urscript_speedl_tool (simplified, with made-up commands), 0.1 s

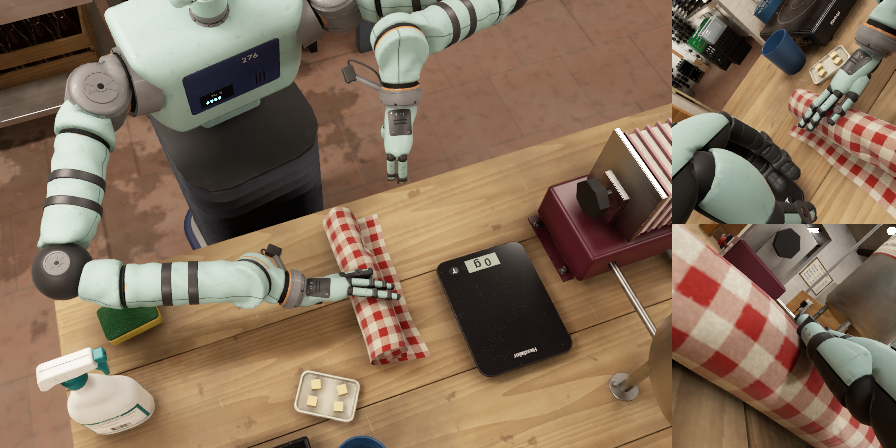R 0 1060 435, 47 88 -2, 88 -47 -5, 22, tips 45 89 60, 22 118 84, 4 128 87. L 66 882 599, 0 100 0, -8 0 100, 19, tips 13 -24 104, 18 -55 105, 4 -55 105. Base. Camera 1073, -3 87 49, 100 3 0

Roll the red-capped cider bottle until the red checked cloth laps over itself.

right: speedl(in_tool([0.062, 0.138, 0.074, 0.00, 0.00, 0.00]), a=5)
right: rq_move(177)
right: set_thumb([0.000, 0.000, 0.000])
right: set_index([-0.001, 0.015, -0.007])
right: set_middle([0.000, 0.000, 0.000])
left: speedl(in_tool([0.000, 0.000, 0.000, 0.00, 0.00, 0.00]), a=5)
left: rq_move(195)
left: set_thumb([0.000, 0.000, 0.000])
left: set_index([0.000, 0.000, 0.000])
left: set_middle([0.000, 0.000, 0.000])
set_base([0.000, 0.000, 0.00])
